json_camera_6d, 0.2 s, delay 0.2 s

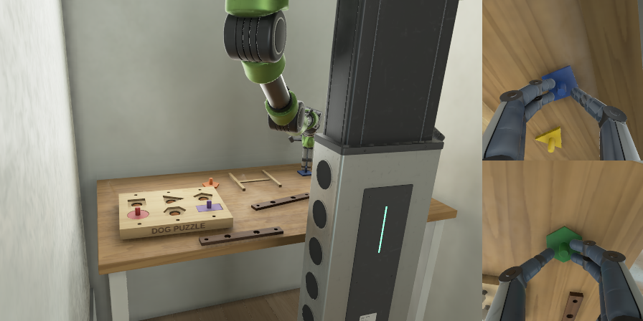R 593 112 1447, -4 95 31, 60 27 -75, 23, tips 0 -21 146, 12 19 146, -12 19 147. L 281 21 1669, -4 95 30, 16 -29 94, 23, tips 0 21 145, 12 -20 147, -12 -20 147. Base. Camera 563, 4 -95 -31
{"right": {"position": [0.593, 0.112, 1.447], "rotation": [0.801, -0.157, 0.577, 0.597, 0.272, -0.755], "gripper": 0.023, "thumb": [0.000, -0.021, 0.146], "index": [0.012, 0.019, 0.146], "middle": [-0.012, 0.019, 0.147]}, "left": {"position": [0.281, 0.021, 1.669], "rotation": [-0.986, -0.087, 0.143, 0.162, -0.293, 0.942], "gripper": 0.023, "thumb": [0.000, 0.021, 0.145], "index": [0.012, -0.020, 0.147], "middle": [-0.012, -0.020, 0.147]}, "base": [0.000, 0.000, 0.000]}

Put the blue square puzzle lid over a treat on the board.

{"right": {"position": [0.593, 0.112, 1.447], "rotation": [0.801, -0.157, 0.577, 0.597, 0.272, -0.755], "gripper": 0.023, "thumb": [0.000, -0.021, 0.146], "index": [0.012, 0.019, 0.146], "middle": [-0.012, 0.020, 0.147]}, "left": {"position": [0.280, 0.028, 1.670], "rotation": [-0.986, -0.087, 0.143, 0.162, -0.294, 0.942], "gripper": 0.024, "thumb": [0.000, 0.021, 0.145], "index": [0.012, -0.020, 0.147], "middle": [-0.012, -0.020, 0.147]}, "base": [0.000, 0.000, 0.000]}
